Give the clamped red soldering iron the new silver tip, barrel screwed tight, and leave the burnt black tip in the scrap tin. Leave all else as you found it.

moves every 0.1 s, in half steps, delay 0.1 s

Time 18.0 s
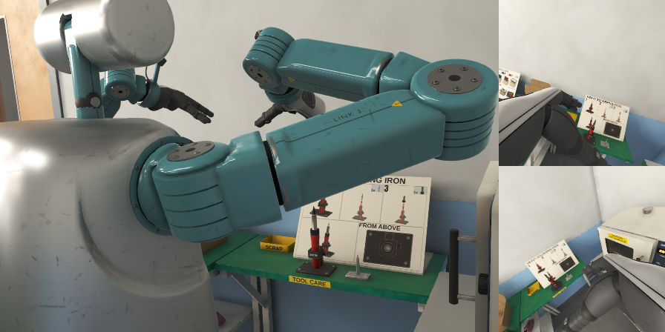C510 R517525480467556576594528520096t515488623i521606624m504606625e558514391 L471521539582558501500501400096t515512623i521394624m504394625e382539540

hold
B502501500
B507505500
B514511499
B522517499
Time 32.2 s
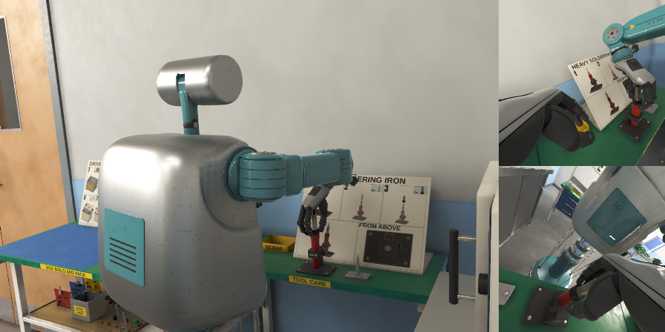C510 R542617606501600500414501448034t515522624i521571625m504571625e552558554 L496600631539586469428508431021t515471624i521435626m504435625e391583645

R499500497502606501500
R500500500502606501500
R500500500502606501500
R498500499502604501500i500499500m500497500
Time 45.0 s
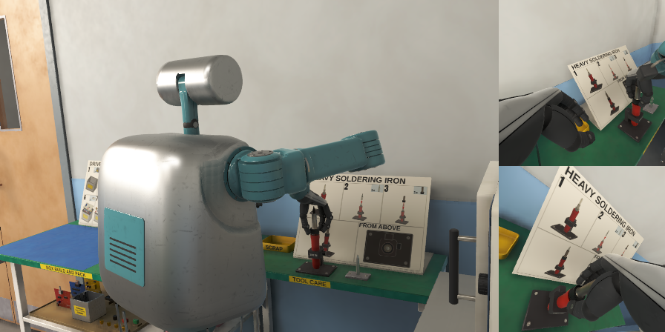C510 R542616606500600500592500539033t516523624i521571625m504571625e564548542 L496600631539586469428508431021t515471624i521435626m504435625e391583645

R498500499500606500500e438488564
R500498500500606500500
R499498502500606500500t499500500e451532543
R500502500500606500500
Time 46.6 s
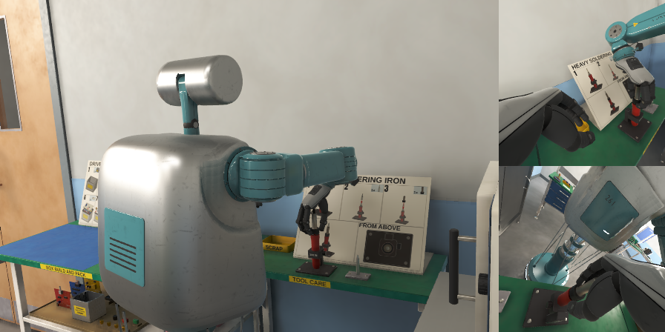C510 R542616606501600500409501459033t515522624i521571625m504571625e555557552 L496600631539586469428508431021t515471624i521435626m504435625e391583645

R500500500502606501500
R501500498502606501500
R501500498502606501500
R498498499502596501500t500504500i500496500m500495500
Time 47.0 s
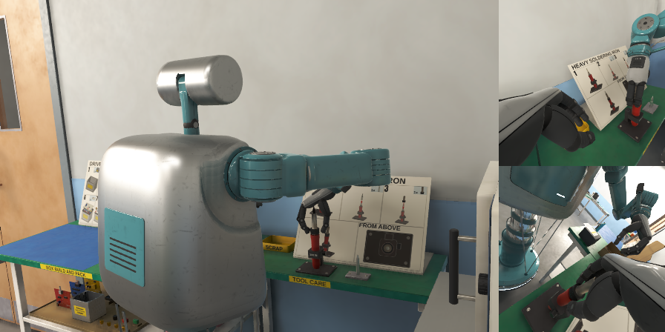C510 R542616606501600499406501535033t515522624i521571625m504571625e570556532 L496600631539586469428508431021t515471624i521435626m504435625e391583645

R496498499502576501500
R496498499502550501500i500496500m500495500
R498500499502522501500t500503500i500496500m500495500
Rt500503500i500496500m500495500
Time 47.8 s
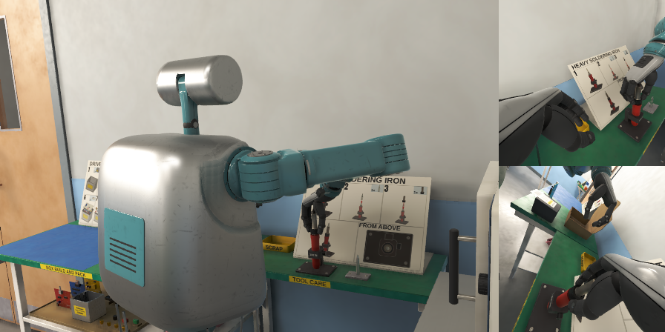C510 R541616606500600500441500581024t515525624i521566625m504561626e575548521 L496600632539586469428508431021t515471624i521435626m504435625e391583645

R501500498500476500500t501508499i500495499
R500500500500452500500t501508499i500494499
R500500500498424499500t501508498i500493498m500496498
R500500500498404499500t500510498i500492498
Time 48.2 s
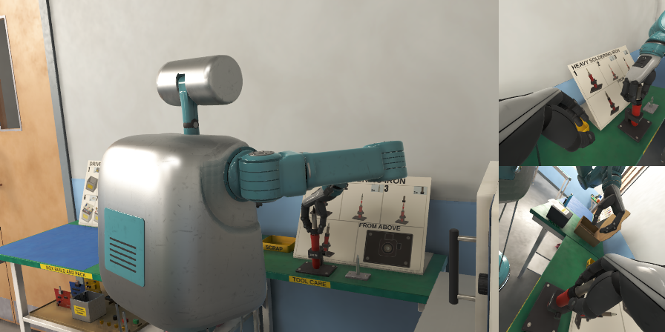C510 R542616606500600500424500565021t516528624i521565625m504562625e574552523 L496600631539586469428508431021t515471624i521435626m504435625e391583645

R500502500500396500500i499491497m500495498
R501500498502394501500t500512497i499490497
R501500498500392500500t500513496i499489497
R501500498499392497500
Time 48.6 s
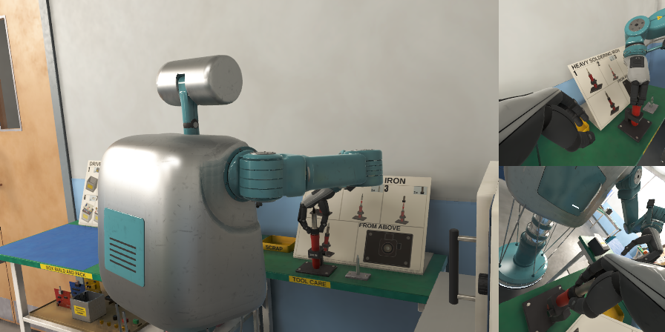C510 R541616606499600501400500494020t515529624i521565625m504562625e565558539 L496600631539586469428508431021t515471624i521435626m504435625e391583645

R501500498499394497500
R503500499501394498500
R503500499500394500500
R503500499501394498500
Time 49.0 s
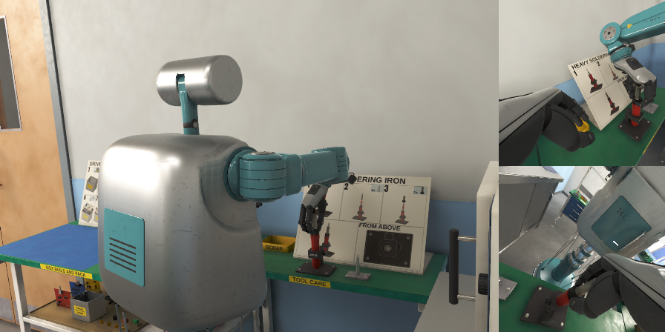C510 R541616606499600501433500426019t515529624i521565625m504562625e547558558 L496600631539586469428508431021t515471624i521435626m504435625e391583645

R502500501501394498500
R502500501501394498500
R502500501498394499500
R502500501500394500500e526488484
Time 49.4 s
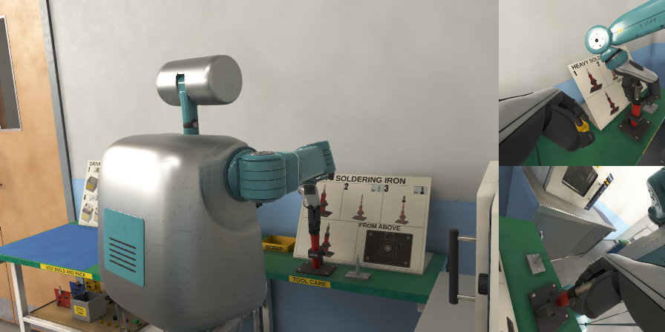C510 R541616606500600500504500400019t514529624i521565625m504562625e539555563 L496600631539586469428508431021t515471624i521435626m504435625e391583645

R504500501500394500500e537492476
R502500501502394501500e547496469
R502500501500394500500t503513497e548496465
R501500503500394500500e550496460
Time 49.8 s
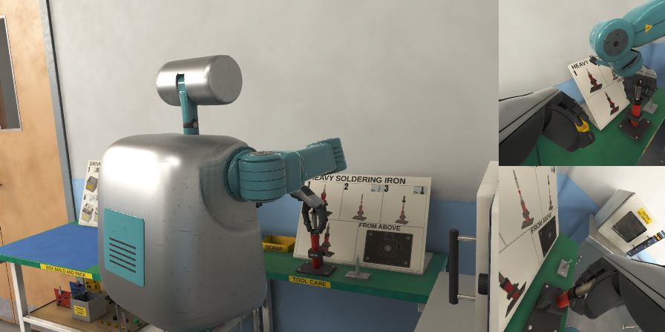C510 R541616606500600500573500432019t514528624i521564625m504562625e546553559 L496600631539586469428508431021t515471624i521435626m504435625e391583645

R501500503502394501500
R501500503501394503500
R501500503499394502500
R501500503499394502500
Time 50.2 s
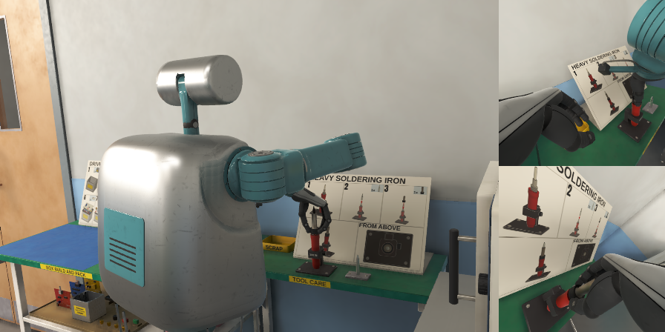C510 R542616606500600500600500503020t515528624i521564625m504561625e556549550 L496600631540586469428508431021t515471624i521435626m504435625e391583645

R499500502501394503500
R499500502501394503500t503515496m500497499
R499500502501394503500
R499500502499394502500
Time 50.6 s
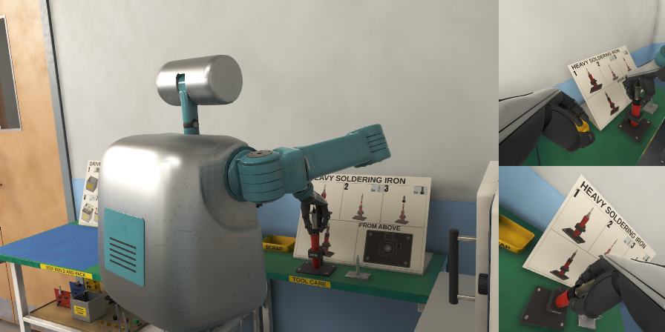C510 R542616606500600499569500572020t515528624i521564625m504561625e567544536 L496600631539586469428508431021t515471624i521435626m504435625e391583645

R497500501499396502500
R498502499499402502500
R498502499502416501500
R498500499502432501500t501512497i500491498m500498500
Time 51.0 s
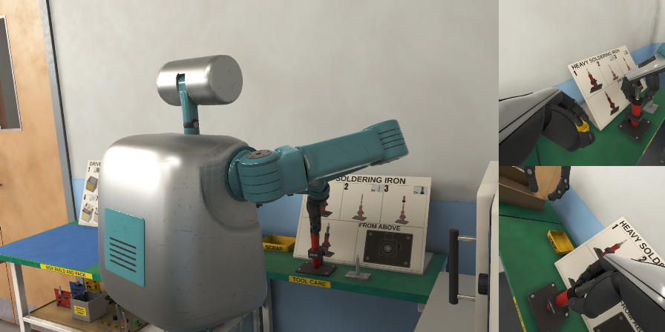C510 R542616606500600499503501600019t516528624i521564625m504561625e573541523 L496600631539586469428508431021t515471624i521435626m504435625e391583645

R498500499500458500500t500505499i500496499m500499500
Rt500499500i500500499m500500499
R498502499500514500500t500499500i500501500m500501500
R498502499500542500500t500498500i500501500m500502500
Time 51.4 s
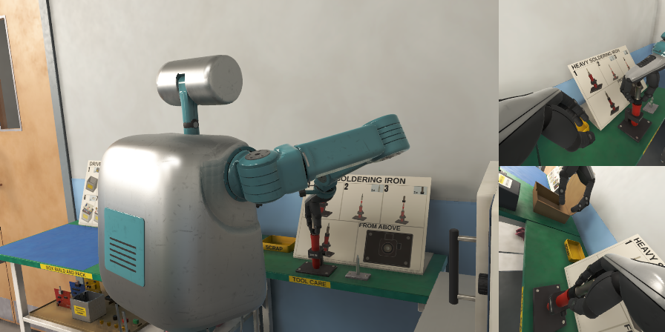C510 R542615606500600500480500598022t516527624i521566625m503562625e573538522 L496600631539586469428508431021t515471624i521435626m504435625e391583645

R498502499500572500500t500498500i500502500m500502500
R500500500500594500500t500496500i500504500m500505500
R501498503500604500500t500497500i500505500m501508500
R501496503501608498500i500503500
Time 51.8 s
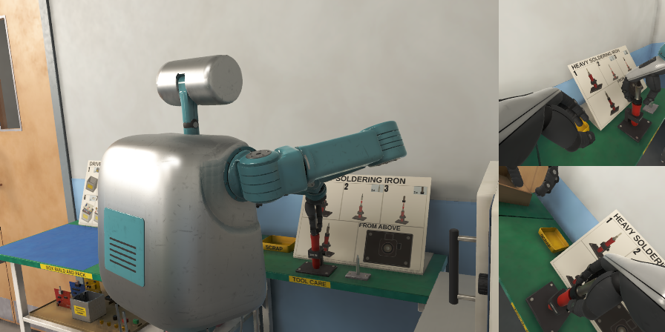C510 R541616606500600499534501594029t515524624i521569625m503566625e573542524 L496600631539586469428508431021t515471624i521435626m504435625e391583645

R501498503501608498500i500501500m501503500
R500500500501606498500
R500500500500606500500
R500500500500608500500
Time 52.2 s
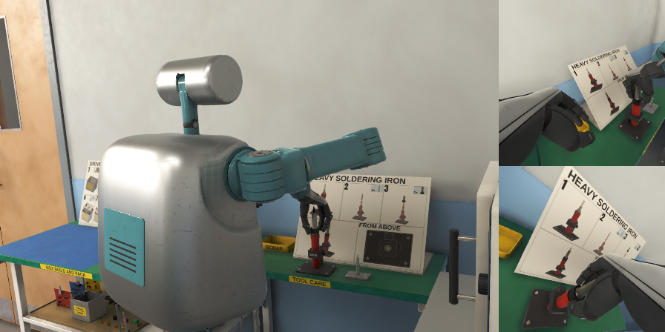C510 R542616606499600500590500543033t515523624i521571625m504571625e566546539 L496600631539586469428508431021t515471624i521435626m504435625e391583645

R500500500498608499500e441510567
R498500499498606499500e442504559
R499498502501606498500e449526547
R500500500500606500500
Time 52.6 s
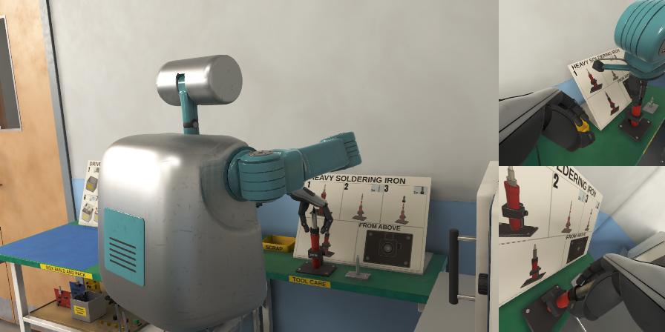C510 R541615606500600500594501467033t515523624i521571625m504571625e554549553 L496600631539586469428508431021t515471624i521435626m504435625e391583645

R501502498500606500500e454524536
R500500500498604499500e453502533
R500500500500604500500e459496529
R502500501501606498500e466502521
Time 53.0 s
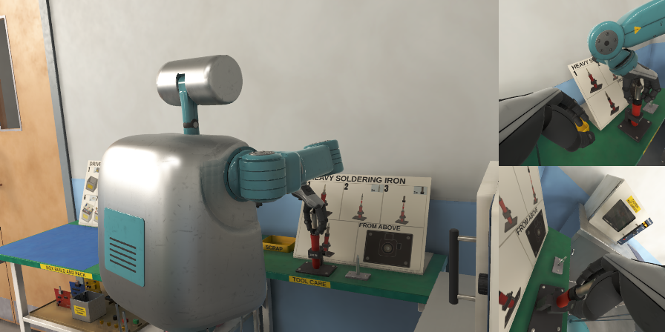C510 R541616606499600500544500410033t515523624i521571625m504571625e544554560 L496600631539586469428508431021t515471624i521435626m504435625e391583645

R502500501501606498500
R500500500500606500500
R502500501502606501500
R502500501500606500500e539504472
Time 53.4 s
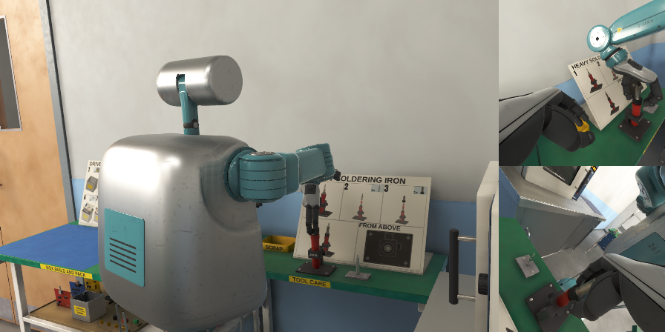C510 R541615606500600500468500405033t515523624i521571625m504571625e539556563 L496600632539586469428508431021t515471624i521435626m504435625e391584645

R503500499500604500500
R503500499500604500500
R501500498500606500500
R501500498500606500500
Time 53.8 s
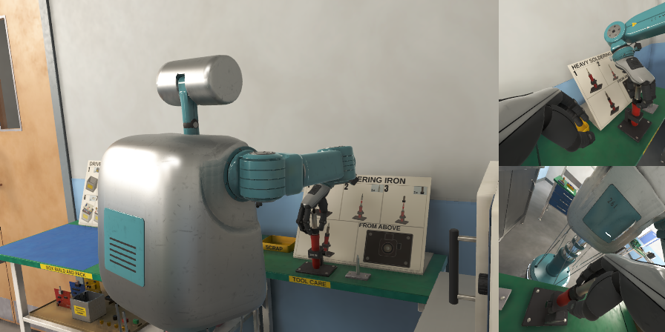C510 R542616606501600500411501455033t515523624i521571625m504571625e551557555 L496600631540586469428508431021t515471624i521435626m504435625e391583645

R500500500502606501500
R500498500502606501500
R501498498502606501500
R501500498502606501500t500501500i500498500m500499500
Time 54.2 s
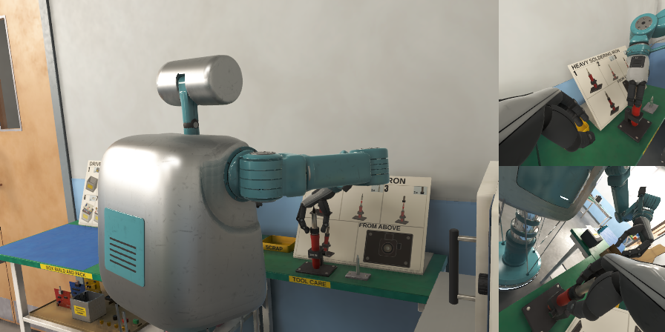C510 R542616606501600499405501531033t515523624i521571625m504571625e568556535 L496600631540586469428508431021t515471624i521435626m504435625e391583645

R498500499502590501500t500505500i500495500m500495500
R496498499502570501500i500495500
R498498499502542501500t500504500i500495500m500495500e505462481
R498500499t500504500i500495500m500495500
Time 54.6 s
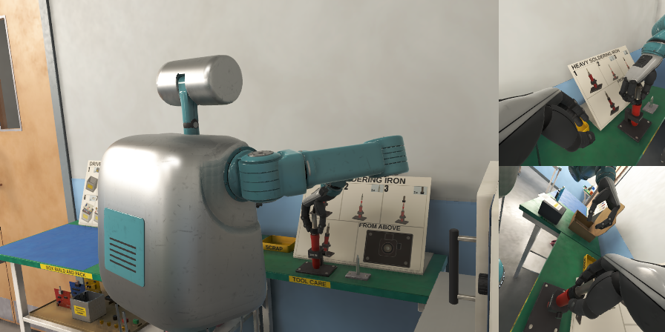C510 R541615606500600500439501579025t515526624i521567625m505567625e574549522 L496600631539586469428508431021t515471624i521435626m504435625e391583645

Rt500499500i500499500m500495500
Rm500495500
R500500500500498500500t501503499i500497499m500500499
R500500500500480500500t501510498i500493498m500499499
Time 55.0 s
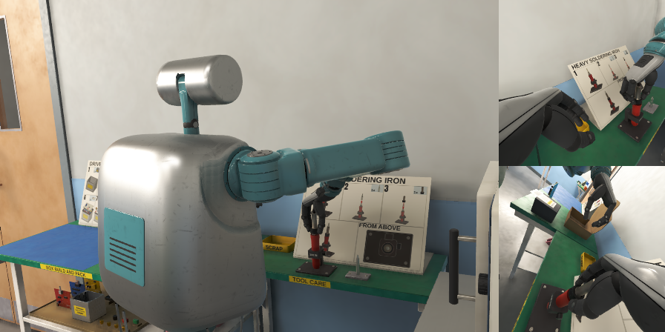C510 R541615606500600500441500581023t515525624i521565626m504562626e574547522 L496600632539586469428508431021t515471624i521435626m504435625e391583645

R501500498500456500500t501513497i499491498m500498499
R500502500498430499500m500497499
R500502500498408499500i499491498
R500500500500396500500t501512497i500489497m500496498
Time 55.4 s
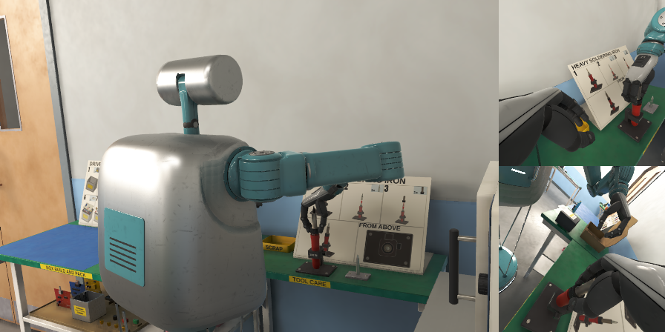C510 R542615606501600499415501553020t515528624i521565626m504563625e573552525 L496600631539586469428508431021t515471624i521435626m504435625e391583645

R500500500500394500500t501513496i500488496
R501502498500392500500t501515496m500496498
R501500498501392498500m500496499
R501500498501394498500
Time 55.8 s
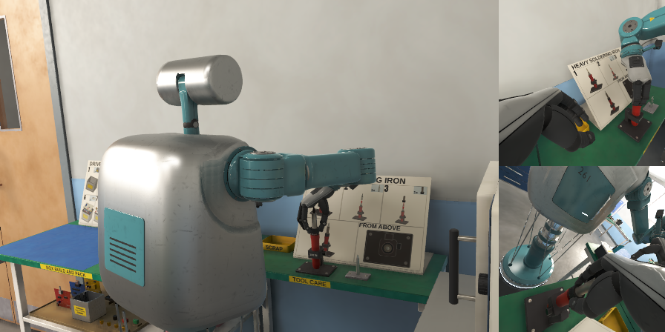C510 R541615606499600500402499479019t515529624i522564625m504562624e562557544 L496600631539586469428508431021t515471624i521435626m504435625e391583645

R503500499499394497500
R503500499499394497500
R503500499499394497500
R502500501500394500500
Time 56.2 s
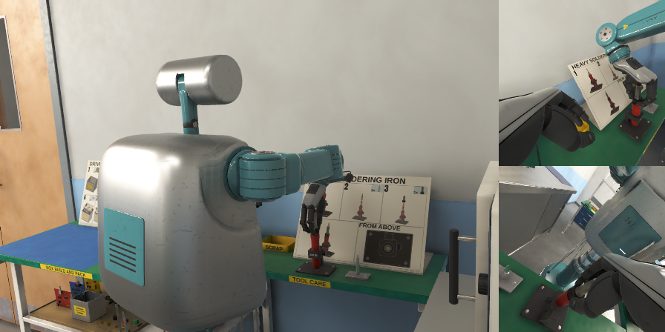C510 R541615606500600500445500416019t514529624i522564625m504562625e544557560 L496600632539586469428508431021t515471624i521435626m504435625e391583645

R502500501500394500500
R503500499500394500500
R503500499500394500500e527486485
R503500499500394500500e537496478
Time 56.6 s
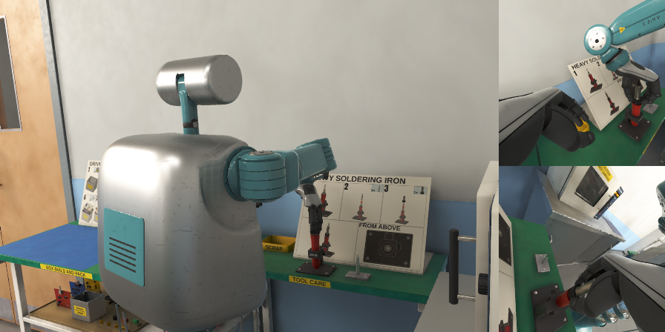C510 R541615606500600500520500402019t514529624i522564625m504562625e540553563 L496600631539586469428508431021t515471624i521435626m504435625e391583645

R502500501500394500500e541494473
R502500501500394500500e545494468
R502500501502394501500
R503500503502396501500
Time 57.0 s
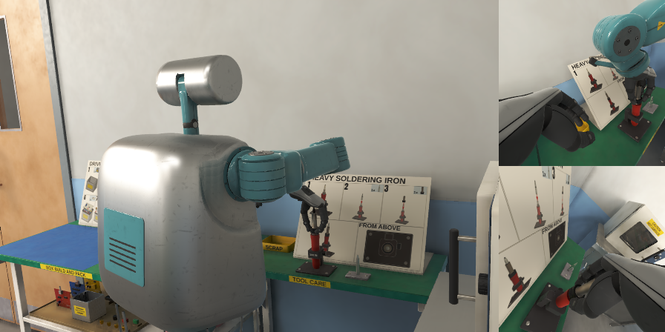C510 R541615606500600499583500445019t514529624i522564625m504562625e548552558 L496600631539586469428508431021t515471624i521435626m504435625e391583645

R501500503500396500500
R501500503500394500500
R501500503499394502500
R501500503499394502500
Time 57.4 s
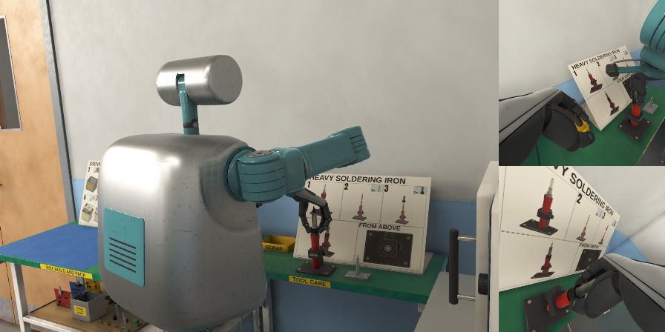C510 R541615606501600500598499519019t514528624i522564625m504562625e558546548 L496600631540586469428508431021t515471624i521435626m504435625e391583645

R501500503501394503500
R501500503501394503500
R499500502499394502500
R500500500500398500500
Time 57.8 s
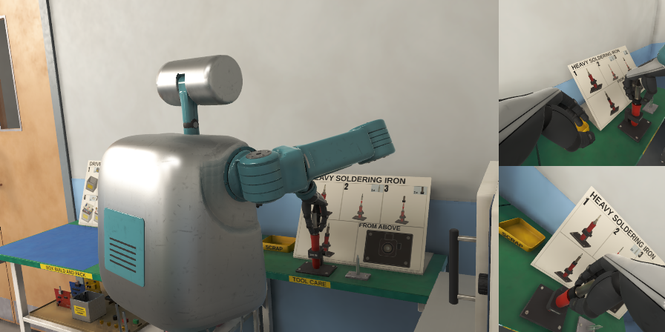C510 R542615606500600499557500583019t514528624i522564625m504562625e569541533 L496600631539586469428508431021t515471624i521435626m504435625e391583645

R500502500499402502500
R500500500499412502500
R500500500501428503500t503514496i499489497
R499500502502452501500t501507499i499495499m500498500
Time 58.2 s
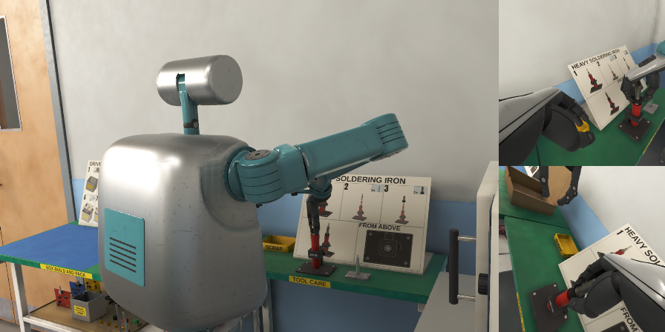C510 R542615606500600499492501600019t514529624i522564625m504562625e573538523 L496600632539586469428508431021t515471624i521435626m504435625e391583645

Rt499500500i501500500m500501500
R498500499500508500500t499499500i500501500
R498502499500538500500t499499500i500502500m500502500
R498502499498566499500t500498500i500502500m500502500
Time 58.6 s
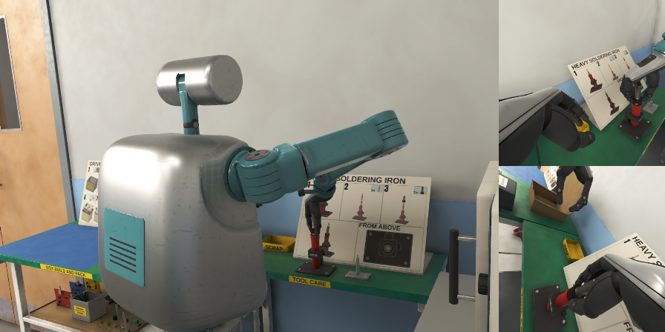C510 R541615606500600500485500599023t514527624i522566626m504563625e573536522 L496600631539586469428508431021t515471624i521435626m504435625e391583645

R500500500500590500500t500497500i500503500m500503500
R501498503503604499500t501496500i500504500m500507500
R501498503503606499500t501498500
R499500502500606500500t501499500
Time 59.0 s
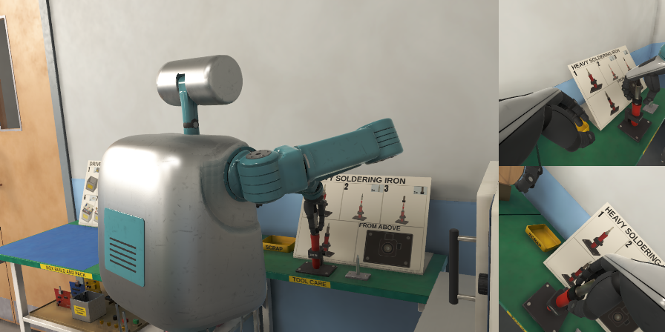C510 R542615606500600499540501592029t514524624i522569626m504567625e572540527 L496600631539586469428508431021t515471624i521435626m504435625e391583645

R500500500500608500500m500501500
R500500500500608500500
R498502499498608499500
R498502499498606499500
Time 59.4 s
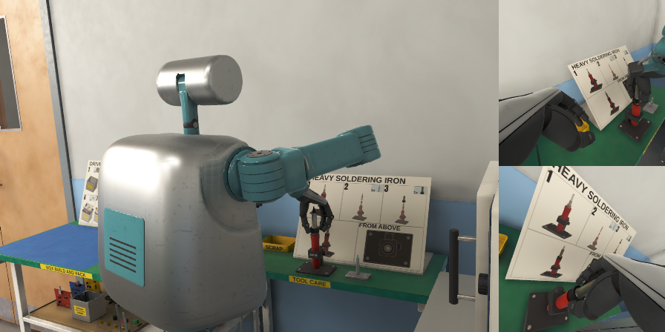C510 R542615606499600501596500528033t515523624i522571626m504571625e563545542 L496600631539586469428508431021t515471624i521435626m504435625e391583645

R498500499498606499500e442514561
R500500500500606500500
R499498502500606500500e455540538
R498502499500606500500e456538534
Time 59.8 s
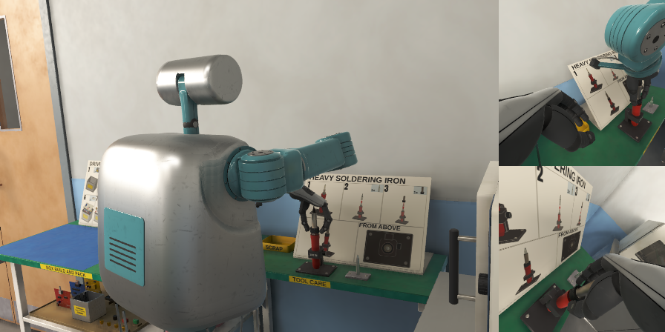C510 R542615606500600500588501452033t515523624i522571626m504571625e552549555 L496600631539586469428508431021t515471624i521435626m504435625e391583645

R501502498498606499500e455514532
R502500501501604498500e457496528
R502500501501604498500e463498522
R502498501501606498500
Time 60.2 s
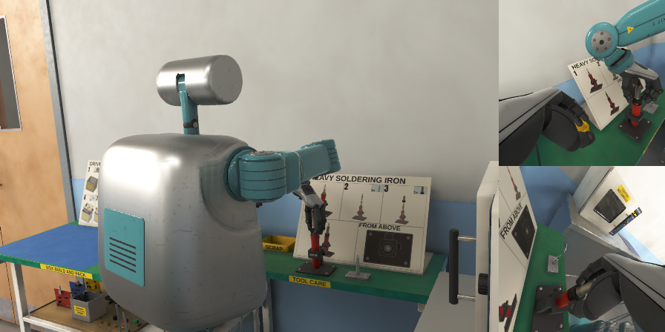C510 R541615606500600500529500404033t515523624i522571626m504571625e542554561 L496600632539586469428508431021t515471624i521435626m504435625e391583645

R502500501500606500500
R502500501502606501500
R501500498500606500500
R503500499500606500500
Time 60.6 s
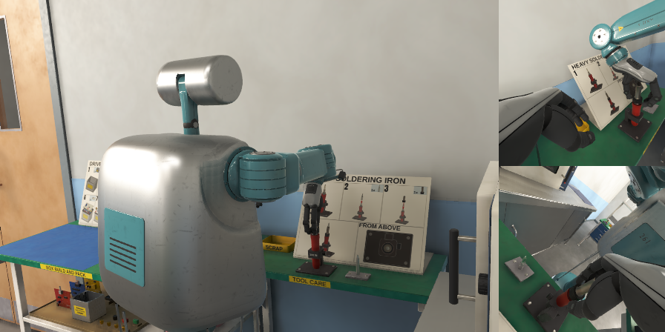C510 R541615606500600501453500412033t515523624i522571626m504571625e540557563 L496600632539586469428508431021t515471624i521435626m504435625e391583645

R502502501500604500500e579500436
R500500500500606500500
R501500498500606500500
R501500498502606501500
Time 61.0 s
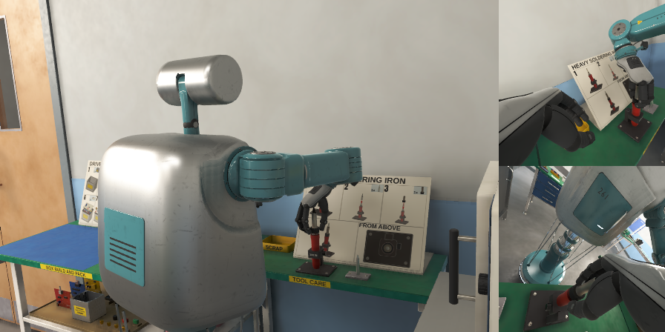C510 R541615606501600500405501470033t515523624i522571626m504571625e555557551 L496600631540586469428508431021t515471624i521435626m504435625e391583645

R501500498502606501500
R500498500502606501500
R500500500502606501500t500501500i499498500m500499500
R498500499502594501500t500505500i499494500m500495500
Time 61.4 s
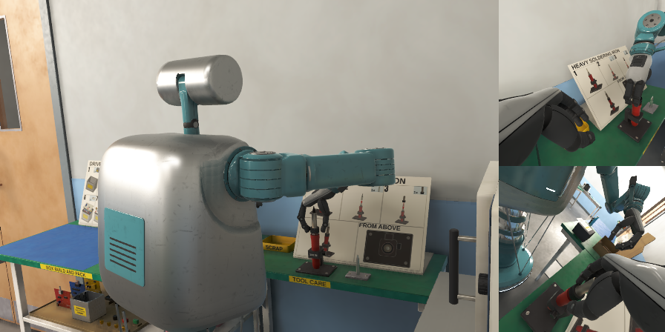C510 R542615606501600499407501536033t515523624i522571626m504571625e570556531 L496600631539586469428508431021t515471624i521435626m504435625e391583645

R497500497502574501500i500494500
R498500499502546501500t500505500i500494500m500495500
R498500499502520501500t500502500i500499500m500495500
Rt501500500m500495500
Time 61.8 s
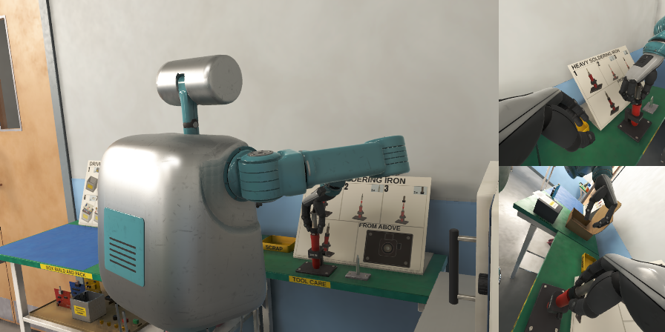C510 R541615606500600500441500581024t514526625i521565626m504565625e575549521 L496600631539586469428508431021t515471624i521435626m504435625e391583645

Rm500495500
R500500500m500494500
R500500500500484500500t501506499i500495499m501499499
R500500500498460499500t501511497i500492498m501499498
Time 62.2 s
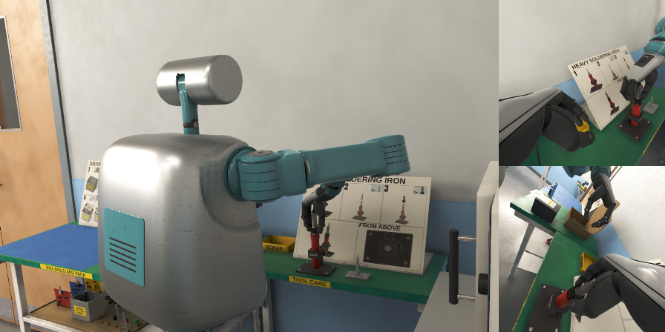C510 R541615606500600500440500580023t514526625i521566626m503561626e575549521 L496600631539586469428508431021t515471624i521435626m504435625e391583645

R501502498498432499500t501513497i500492498m501498498
R500500500500408500500t500510498
R500500500500394500500t500507498i499493498
R500500500500390500500m500497499
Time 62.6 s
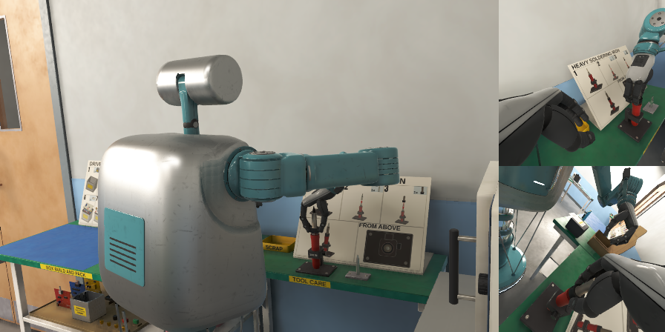C510 R542615606500600500408500538020t515528624i521565626m504562625e572555528 L496600631539586469428508431021t515471624i521435626m504435625e391583645

R501500498500388500500t500508498
R501500498501388498500i500493498
R501500498499402497500
R503498499499422497500
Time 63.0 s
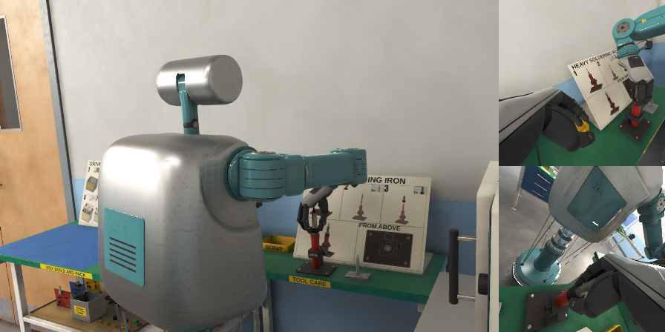C510 R541615606499600501408500460020t515528624i521565626m504562625e558558548 L496600632539586469428508431021t515471624i521435626m504435625e391583645

R503476499499450497500t500507499i500495499
R503440499t500506499m500499500
R503434499m500498499
R500466500500500500500t501504499i500496499
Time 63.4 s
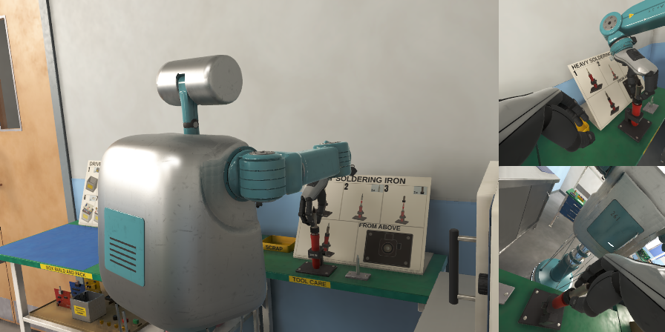C510 R541607606500600500424500435013t515532624i521561625m504561625e549554557 L496600631539586469428508431021t515471624i521435626m504435625e391583645

Rm500498500
Rt501500500i499500500m500499500
R500500500
Ri500499500
Ri501500500m500501500
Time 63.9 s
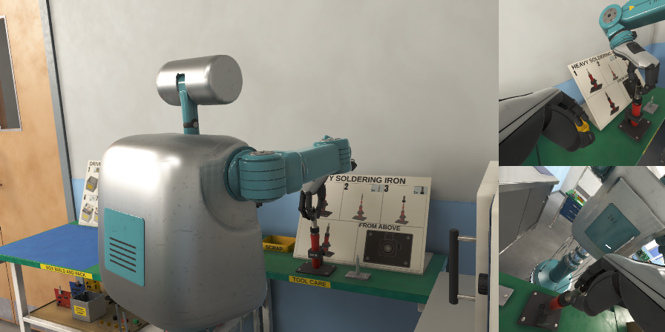C510 R541605606500600500424500435011t516533623i521560625m504559625e549552557 L496600631539586469428508431021t515471624i521435626m504435625e391583645

R500500500500514500500t500499500i501501500m500502500
R500502500500540500500t500498500i500502500m500503500
R500502500500568500500t500497500i500503500m500503500
R503502499500592500500t500496500i500504500m500504500
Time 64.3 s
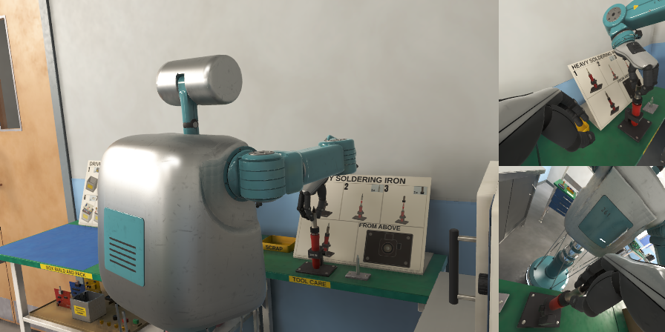C510 R541605606500600500413500451015t515532623i521561625m504561624e552552554 L496600632540586469428508431021t515471624i521435626m504435625e391583645

R501502498502606501500t500491500i500509500m500510500e581496403
R501502498502612501500t500492501i500509501
R500502500501600503500t500494501m500507501
R498500499501578503500t500497501
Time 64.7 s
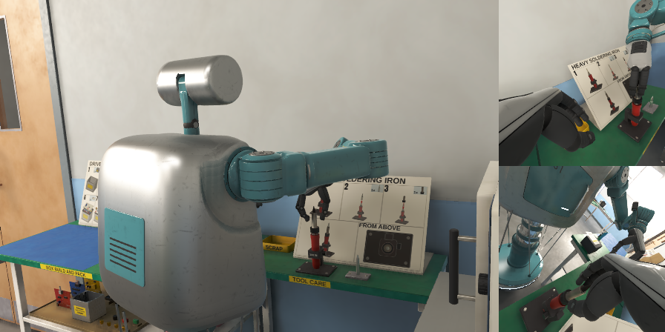C510 R542606606501600500403501524032t515523624i521571625m504571625e568552536 L496600631539586469428508431021t515471624i521435626m504435625e391583645

R498504499501556503500
R500508500502538501500t500499500
R500514500500530500500i500501500
R500518500500532500500
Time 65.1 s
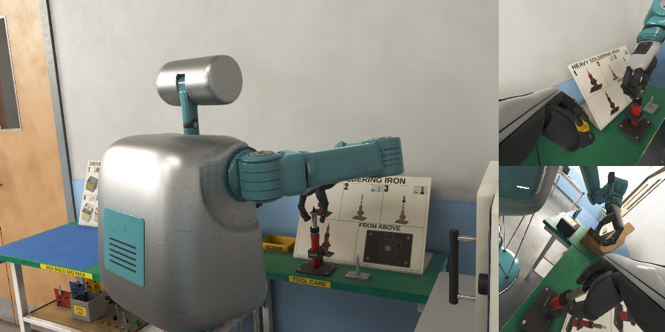C510 R541607606500600500419500559036t515521624i522572626m504573625e573549525 L496600631539586469428508431021t515471624i521435626m504435625e391583645

R500520500500534500500
R500518500500534500500t500501500i500498500m500499500
R500522500500528500500t500505500i500494500m500495500
R500530500500520500500i500494500
